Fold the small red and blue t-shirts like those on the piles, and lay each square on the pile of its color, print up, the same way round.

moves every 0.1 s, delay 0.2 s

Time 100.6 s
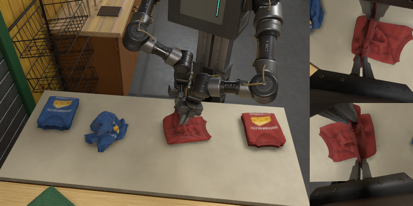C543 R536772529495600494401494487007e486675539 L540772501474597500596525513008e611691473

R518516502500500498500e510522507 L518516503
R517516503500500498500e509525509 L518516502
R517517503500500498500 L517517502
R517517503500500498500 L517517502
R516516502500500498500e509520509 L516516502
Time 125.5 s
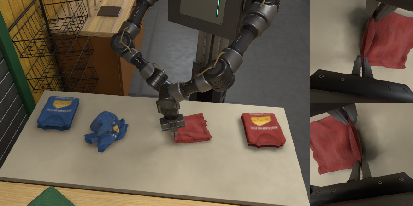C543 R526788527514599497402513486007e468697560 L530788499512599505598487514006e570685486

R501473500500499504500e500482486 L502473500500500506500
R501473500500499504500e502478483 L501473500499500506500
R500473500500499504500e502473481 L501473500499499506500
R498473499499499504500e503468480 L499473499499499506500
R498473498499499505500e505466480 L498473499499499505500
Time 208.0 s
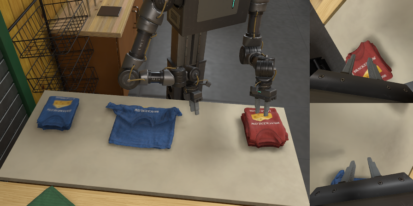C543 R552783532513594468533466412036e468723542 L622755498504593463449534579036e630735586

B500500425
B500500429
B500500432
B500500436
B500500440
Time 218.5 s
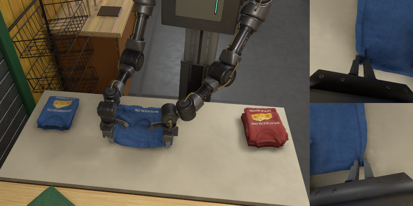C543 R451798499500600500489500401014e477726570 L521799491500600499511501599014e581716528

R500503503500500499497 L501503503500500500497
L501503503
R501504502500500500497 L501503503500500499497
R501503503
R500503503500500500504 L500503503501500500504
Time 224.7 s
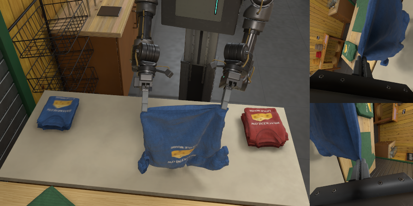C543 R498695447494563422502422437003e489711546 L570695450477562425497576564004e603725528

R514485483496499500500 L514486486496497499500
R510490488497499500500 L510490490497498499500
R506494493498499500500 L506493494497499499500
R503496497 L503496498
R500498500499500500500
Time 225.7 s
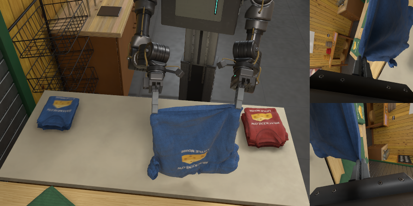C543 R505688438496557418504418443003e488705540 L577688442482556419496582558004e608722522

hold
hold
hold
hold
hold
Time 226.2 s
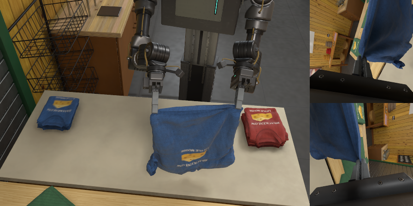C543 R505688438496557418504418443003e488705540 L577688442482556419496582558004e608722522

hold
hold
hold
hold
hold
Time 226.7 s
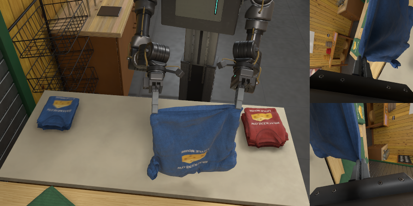C543 R505688438496557418504418443003e488705540 L577688442482556419496581558004e608722522

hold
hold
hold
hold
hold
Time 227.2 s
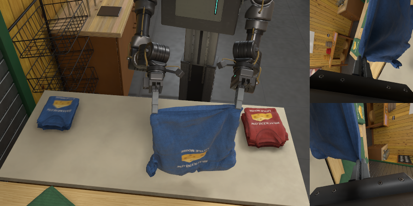C543 R505688438496557418504418443003e488705540 L577688442482556419496581558004e607722522

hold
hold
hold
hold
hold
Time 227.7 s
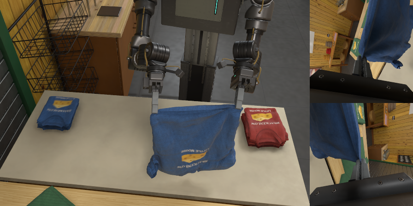C543 R505688438496557418504418443003e488705540 L577688442482556419496581558004e608722522

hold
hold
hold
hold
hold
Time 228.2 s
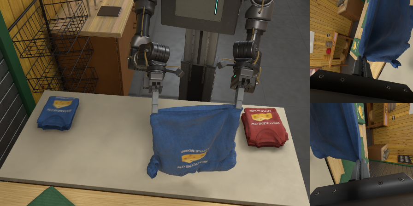C543 R505688438496557418504418443003e488705540 L577688442482556419496581558004e608722522

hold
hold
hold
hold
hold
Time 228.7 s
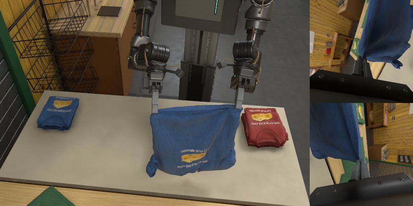C543 R505688438496557418504418443003e488705540 L577688442482556419496581558004e608722522

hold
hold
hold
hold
R499503504 L500502505501500501500
R498506509 L501506509
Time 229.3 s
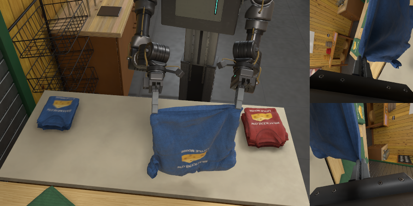C543 R505688438496557418504418443003e488705540 L577688442482556419496581558004e608722522

R497509514501500500500 L501509514501501501500
R497510516 L501511517502502501500
R497514519501500500500 L501513520502502501500
R496516520501500500500 L500516521503502501500
R497517520501500500500 L500518521504501501500
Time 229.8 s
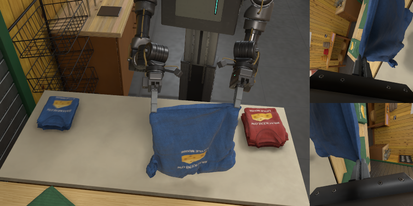C543 R504693445496558419504419442003e488711546 L578693449479558422496580560004e605726530

R498518520502499500500 L500518521505501501500
R498519520502499500500 L500518520505501501500
R499519520502500499500 L500518520505501501500
R499518519502500500500 L499519519505501500500e494506522
R498519519502500500500 L498519519505501500500e494506522
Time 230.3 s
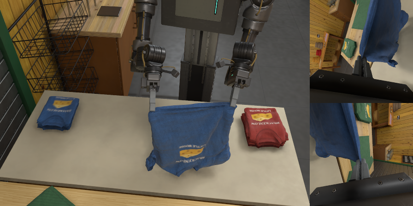C543 R503703456497560420504420440003e489720556 L577703460476564427496574567004e602731542

R498519519502500500500 L498519519505501500500e497506521
R499519518502499500500 L499519519505501501500e499505521
R499519518502499500500 L499518518505501501500e500504521
R500520519502500500500 L499519518506501501500e501504521
R499520519502500500500 L498520519506501500500e508505519
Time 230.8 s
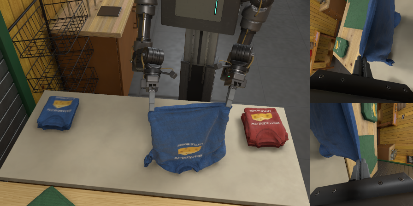C543 R502713466498563423505423437003e490727566 L577713470474571434497567574004e601734554

R498520519502499500500 L498519520505501500500e515506518
R498519519502499499500 L499519520504501500500e514506519
R500519519502500499500 L500519519504501501500e508504522
R500519520503500500500 L499519519504500501500e506503524
R498519520 L498519520504500500500
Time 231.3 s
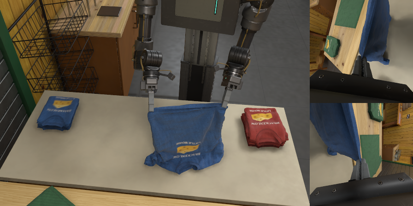C543 R502724476499566425504425434003e490732578 L576723481472576441498561579004e606737565

R497519519502500500500 L498519520503500500500
R497519519502500500500 L499519519503500500500
R499519519503500500500 L499518519503500500500
R500518519503500500500 L500519519503501500500
R500519519 L499519519503501500500
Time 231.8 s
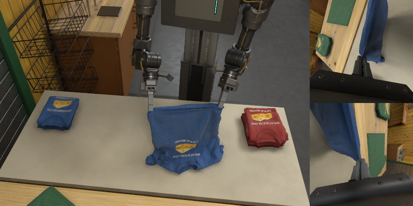C543 R501734486499569428504428431003e487735590 L575734491472579446497556583004e612738578

R498520519502499500500 L498519520504500500500
R497520519503499500500e504504525 L498519520504500500500
R500519520503500499500e500503524 L499519519503500500500
R499518520502500500500 L500519520503500500500
R498519519502500501500 L499520520503500500500
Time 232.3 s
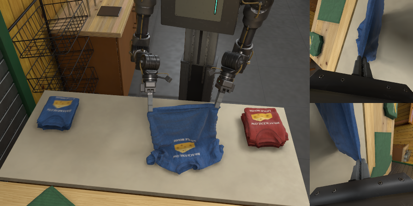C543 R500744497500573431504431427003e484737603 L574744501472582450498551586004e619737588

R499520518502500500500 L497519519503500500500
R497520518503499500500 L496519518
R499519518 L497519518500499499500
R501517517502500500500 L499519518
R500518517502500500500e487496516 L499521517500499499500
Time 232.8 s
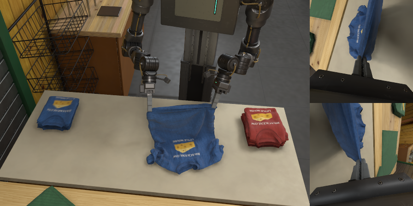C543 R499755507501575434505434425003e473735613 L573754512473584452497549587004e633737586

R498519517502500500500e493497517 L498522518501498498500e524496451
R497520518502500500500e493496517 L498521518500498497500e520493452
R498519518502500500500e493496515 L499521518500498498500e512493460
R499518517502500500500e495497515 L499520517499498498500e507494464
R499518517502500500500 L499520517e503494468
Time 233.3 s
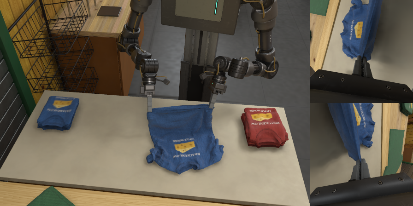C543 R499765516501577437505437423003e467733621 L573764521477584450496550586004e646734561

R499519518502500500500 L499520518500499498500e499494474
R498519518502500500500 L499519518500498498500e495496481
R498519519502499500500 L499519519499498498500e492498485
R499518519502499500500 L499518519499498498500e490499487
R499518519502500500500 L499518519499498498500e489500490
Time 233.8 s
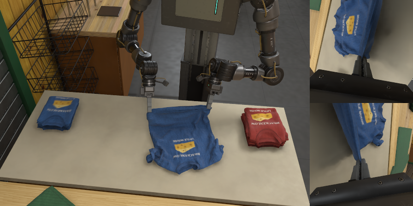C543 R498775526501580439505439421003e466731630 L572775531482583448495552585004e645732548

R499518519502500500500 L499518519500498497500e488501493
R499519520502500500500 L499519519501498497500e487501496
R498518520502500499500 L499518520501498497500e487501497
R498518520 L498517520501498497500e486502498
R499517520502499500500 L498517520501498497500e486503499
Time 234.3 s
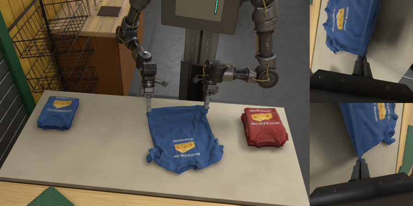C543 R498785536502582442505442419003e465729638 L572784541488584446494553584004e638732544

R499515518 L499516519501498497500e487502499
R499513515501500500500 L499513516500498497500e488501498
R499510511501500499500 L499509511e491500498
R500507508 L500506507501499499500e494500498
R500503504 L500503504
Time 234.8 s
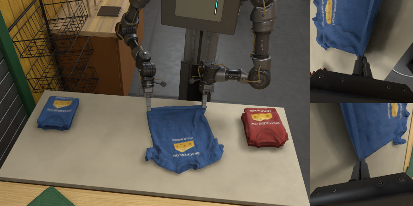C543 R497793545503583444505444417003e464727644 L571792550494584446494554584004e631733543

hold
hold
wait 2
R500500500500500500510 L500500500500500500510
R500500500500500500509 L501500500500500500509
hold
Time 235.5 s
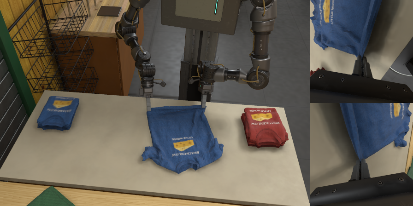C543 R497793546503583444505444417003e464726644 L571793551495584447494553585004e630733543

L500500500500500500497
L500500500500500500494
hold
L500500500500500500508
hold
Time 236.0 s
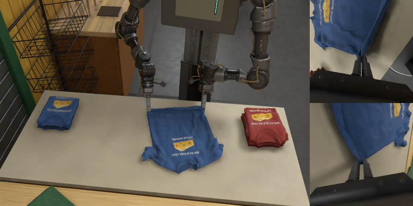C543 R497793546503583444505444417012e464726644 L571793551495584447494553585004e630733543

hold
hold
R500500500500500500510 L500500500500500500510
hold
hold
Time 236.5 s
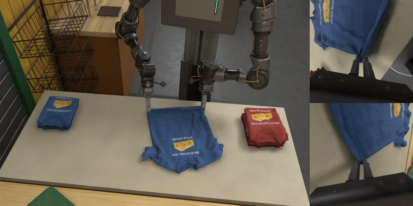C543 R497793546503583444505444417012e464726644 L571793551495584447494553585019e630733543

hold
hold
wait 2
Re511502506
Re525505512
Re533506514
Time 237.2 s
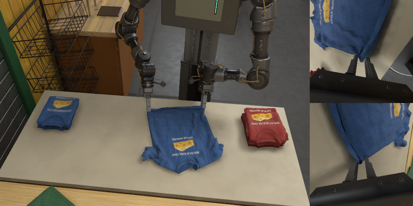C543 R497793546503583444505444417022e465726645 L571793551495584447494553585022e630733543

Re535505512
Re536504510
R500500501e536503508
R499500504e524501507 L499500503501501500500
R499500508501500500500 L500500507
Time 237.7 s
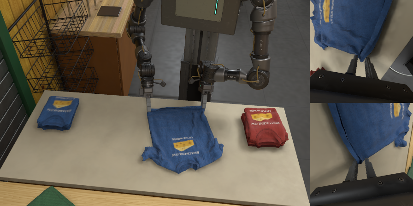C543 R497793546504583444505444417022e484729651 L571793551495584447494553585022e630733543

R499499513 L500500513502501501500
R499498517502500501500 L500499517503501502500
R499495517505500501500 L499496516505501503500
R500491514507500501500 L500493513506502504500
R500486507509500501500 L500488507507503505500
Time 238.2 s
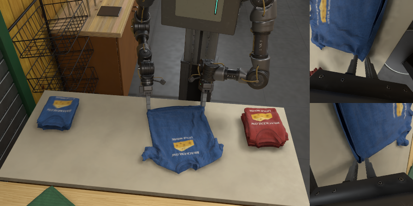C543 R497793552503585447506447416022e485727657 L571792557492586450495550587022e631734545

R500481502510501501500 L500482501507503506500
R500478498509501502500e503506488 L499478498506502505500
R501478497508500501500 L500477498504501504500
R501480497506500501500e527510486 L501479498503501504500
R500483497504500501500e555509485 L501483497502501503500
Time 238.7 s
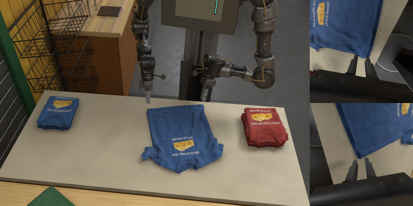C543 R497783555501592461506461408022e487729652 L570784559482590461494538592022e641732545

R500488498503500501500e563506486 L501488497502501502500
R501492499503501500500 L501492498
L501496499
L499498500500500501500
hold
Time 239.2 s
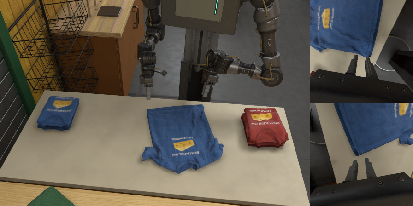C543 R497776553500594467506467406022e512731646 L571777558478591465494535594022e646731547

hold
hold
R502499499500499501500 B500500499
B500500497
R500500499 L498500500500501500500 B500500494
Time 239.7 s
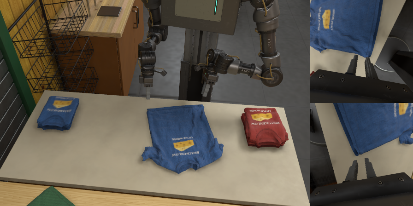C543 R497776553500594467506467406022e509732646 L571776558477591465494535594022e646731546

R501501498 B500500491
R502500497500499499500 L498500500500501500500 B500500489
R504500496500498499500 L498500500500501500500 B500500488
R506500496500498500500 L499500499500501500500 B500500486
R504500494500497501500 B500500484
